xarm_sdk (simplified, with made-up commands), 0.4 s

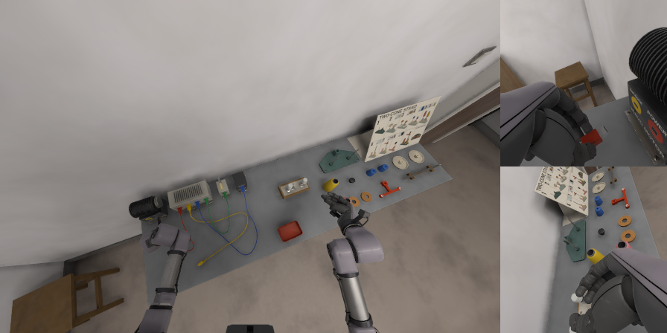R 391 -307 286, 73 53 -43, 28 -80 -53, 22, tips 15 28 124, 22 66 125, 5 65 125, -11 40 66, -27 38 59. L 263 448 73, 25 13 -96, 47 -88 1, 11, tips 15 -33 124, 22 -60 125, 5 -58 125, -12 -41 58, -27 -39 53. Base. Head 0 65. Camera 220 0 938, 42 0 -91, 0 -100 0
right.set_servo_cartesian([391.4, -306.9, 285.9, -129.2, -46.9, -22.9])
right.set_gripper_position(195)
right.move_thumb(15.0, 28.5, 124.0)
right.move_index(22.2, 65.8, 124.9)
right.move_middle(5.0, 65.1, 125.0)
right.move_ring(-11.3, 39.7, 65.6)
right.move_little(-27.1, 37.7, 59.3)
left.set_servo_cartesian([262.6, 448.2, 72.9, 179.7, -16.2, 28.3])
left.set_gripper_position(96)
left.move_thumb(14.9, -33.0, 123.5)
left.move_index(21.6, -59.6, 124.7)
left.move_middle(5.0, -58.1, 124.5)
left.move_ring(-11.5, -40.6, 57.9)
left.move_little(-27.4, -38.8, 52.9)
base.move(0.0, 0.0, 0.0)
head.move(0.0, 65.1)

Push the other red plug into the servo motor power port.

right.set_servo_cartesian([391.7, -306.8, 285.9, -129.1, -46.9, -23.0])
right.set_gripper_position(192)
right.move_thumb(15.0, 27.8, 124.0)
right.move_index(22.1, 66.2, 125.2)
right.move_middle(5.0, 65.0, 125.1)
right.move_ring(-11.5, 39.8, 65.4)
right.move_little(-27.4, 37.8, 58.6)
left.set_servo_cartesian([284.7, 450.7, 58.2, 180.4, -18.0, 15.1])
left.set_gripper_position(0)
left.move_thumb(18.9, -64.4, 109.5)
left.move_index(20.6, -43.5, 118.1)
left.move_middle(5.0, -41.8, 115.9)
left.move_ring(-11.5, -41.5, 56.8)
left.move_little(-27.4, -39.5, 51.2)
head.move(-0.1, 65.1)
